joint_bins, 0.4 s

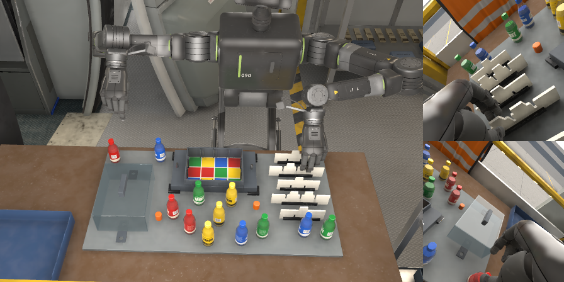R joints 124 90 -78 115 -91 88 -155, 400 -428 214, 6 0 -100, 100 0 6, 20, tips 15 23 125, 15 71 125, 6 44 75, -10 40 66, -22 39 60. L joints 114 46 -100 128 60 -80 86, 467 137 68, 5 0 -100, -100 0 -5, 15, tips 15 -32 124, 23 -62 125, 6 -62 125, -10 -40 66, -22 -39 59. Torso joints 204. Base. Camera 1336 -132 1087, -69 -2 -73, -3 100 0

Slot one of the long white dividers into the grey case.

128 128 128 128 128 128 128 52 128 128 128 128 128 128 128 128 128 128 128 128 128 128 128 128 128 127 128 128 128 128 24 128 125 129 126 131 128 127 131 128 128 128 128 128 128 128 128 128 128 128
